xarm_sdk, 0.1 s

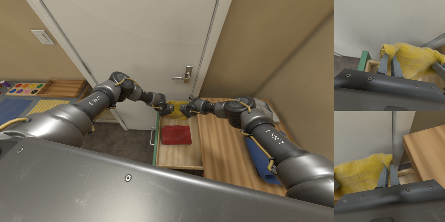R 673 -35 810, 70 -1 -71, 8 -99 9, 7. L 646 120 811, 70 5 -71, 12 -99 5, 11. Base. Head 12 56. Camera 120 15 1533, 55 12 -83, 21 -98 0
right.set_servo_cartesian([673.2, -34.9, 810.5, 172.8, -44.3, 9.6])
right.set_gripper_position(56)
left.set_servo_cartesian([646.1, 120.4, 810.9, 176.1, -44.2, 9.7])
left.set_gripper_position(87)
base.move(0.0, 0.0, 0.0)
head.move(12.0, 56.1)

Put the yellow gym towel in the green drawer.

right.set_servo_cartesian([673.1, -35.3, 801.3, 172.9, -45.3, 9.5])
right.set_gripper_position(34)
left.set_servo_cartesian([646.2, 121.1, 801.9, 176.1, -45.3, 9.7])
left.set_gripper_position(48)
head.move(12.1, 55.9)
